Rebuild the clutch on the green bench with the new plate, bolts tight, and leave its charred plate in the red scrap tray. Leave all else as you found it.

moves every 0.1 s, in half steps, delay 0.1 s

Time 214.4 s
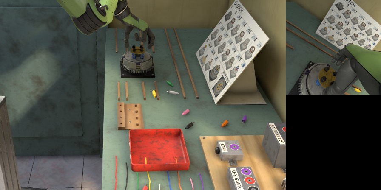C531 R498669634502600499600498500074t515502624i524591626m506591625r490540566e460613561

R499488498499500498500
R500488500
R500490500
R498490501
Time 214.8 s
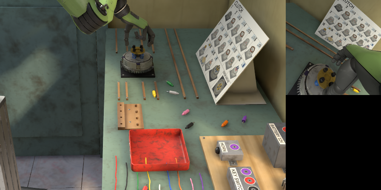C531 R498667634503600499600497500074t515502624i524591626m506591625r490540566e461612561

R500494500
R500496500500500500500
hold
hold
hold
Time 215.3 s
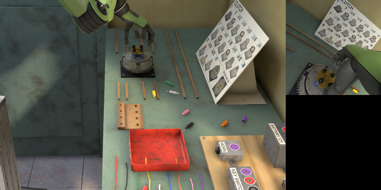C531 R498666634503600498600497500074t515502624i524591626m506591625r490540566e461612561

Rt500498500i499503500m500495499
Rt500494500i496507500m499475491
Rt500489500i493511499m499460473
Rt500488499i493511498m500462458
Rm501478465
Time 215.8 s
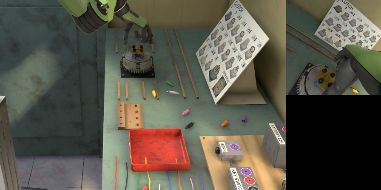C531 R498666634503600498600497500070t515494624i518601625m505557606r490540566e461612561

Rm501493482
Rm501498493
Rm500500494
Rt500508501i499496501m500500495
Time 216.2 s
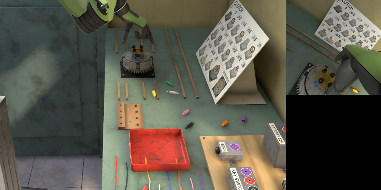C531 R498666634503600498600497500071t515488623i515606624m506543577r490540566e461612561

R499500498500502500500t500516502i499489502
R498500497500506500500t500515501i500487501
R497500495501506502500t500512500i500487500
R497500495501506502500t500510500i500489500
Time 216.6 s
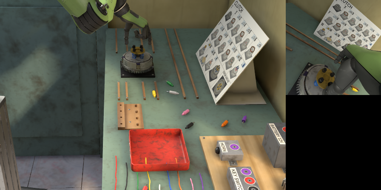C531 R498666633503600499600497497047t515505625i515591625m506544574r490540566e461612561

R497500495500506500500t500513500i500488500
R495500496500506500500t500513500i500487500
R495500496500506500500t500510500i500488500
R495500496500506500500t500508500i500488500
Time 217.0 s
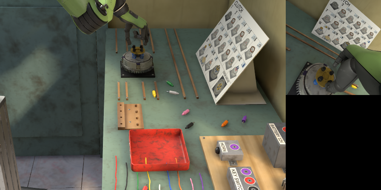C531 R497666632502600499600498493028t515518625i515578625m506544574r490540566e461612561

R497500495500506500500t500509500i500488500
R497500495500506500500t500509500i500494500
R495500496500506500500t500504500i500495500
R495500496501506502500t500501499
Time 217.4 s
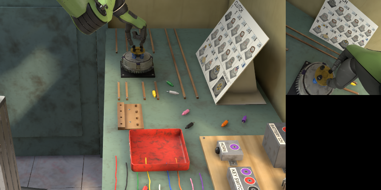C531 R496666631502600499599498489011t515528625i515566626m506543574r490540566e460613561

R495500496500506500500t501506498i501491498m500500499r500500499
R497500495500506500500t500502500i500498500m500501500r500500501
R497500495500506500500t501505499i501495499m500500499r500500499
R497500495500506500500t500509497i501491497m500500497r500500497
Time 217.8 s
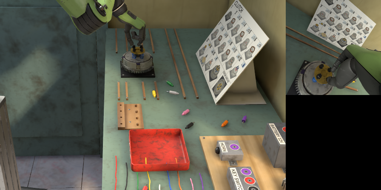C531 R496666631501600499599498485006t515531624i516561625m506544574r490540566e460613561

R495500496500506500500t500499500i500502500m500500501r499500500
R495500496500506500500r500500501
R496500498502506499500i499508502m500500502
R498500497502506499500
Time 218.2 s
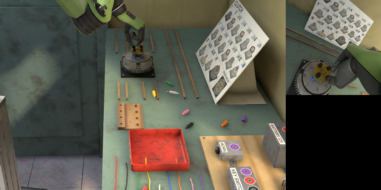C531 R495666630501600499598499480006t515532624i516561625m506544574r490540566e459613561

R497500495500506500500
R495500493
R495500496500506500500
R497500495500506500500
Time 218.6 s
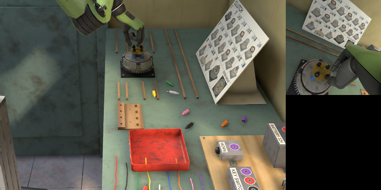C531 R494666629501600500597499476008t515530624i516563625m506544574r490540566e459614561

R495500496500506500500
R497500495500506500500
R497500495500506500500
R498500497500506500500
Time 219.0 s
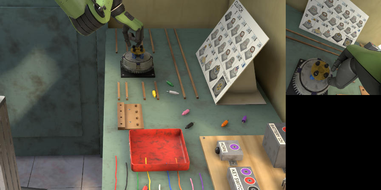C531 R493666628501600500596499472008t515530624i516563625m506544574r490540566e459614561

hold
hold
R500500510501504502500
R500500522504506502500
